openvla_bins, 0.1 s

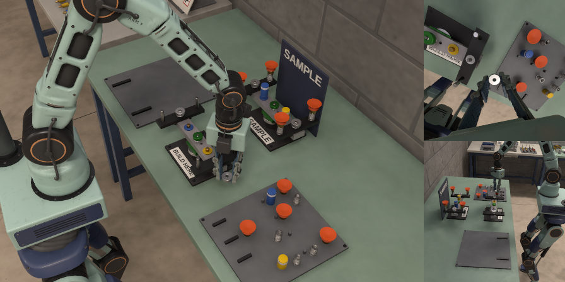R 40 85 1260, 0 70 71, 96 20 -20, 28. Base. Camera 1935, 0 -70 -72

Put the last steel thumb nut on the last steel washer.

126 122 130 128 104 103 48 128 128 128
